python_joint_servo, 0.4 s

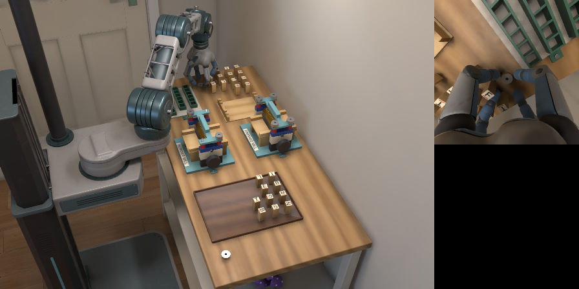R joints -4 -51 51 67 -1 61 -40, 510 419 31, 0 1 -100, -10 100 1, 46, tips 0 -32 158, 33 0 158, 0 33 157, -33 0 157. Torso joints 589. Base. Camera 52 -1112 1141, 24 70 -68, 95 -32 0
arm.servo_j([-0.067, -0.890, 0.894, 1.172, -0.011, 1.072, -0.702])
arm.gripper.move(0.046)
arm.move_thumb(0.000, -0.032, 0.158)
arm.move_index(0.033, 0.000, 0.158)
arm.move_middle(0.000, 0.033, 0.157)
arm.move_ring(-0.033, 0.000, 0.157)
torso.move(0.589)
base.move(0.000, 0.000, 0.000)

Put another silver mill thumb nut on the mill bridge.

arm.servo_j([-0.069, -0.889, 0.918, 1.176, -0.010, 1.045, -0.703])
arm.gripper.move(0.024)
arm.move_thumb(0.000, -0.024, 0.157)
arm.move_index(0.025, 0.000, 0.157)
arm.move_middle(0.000, 0.020, 0.157)
arm.move_ring(-0.020, 0.000, 0.157)
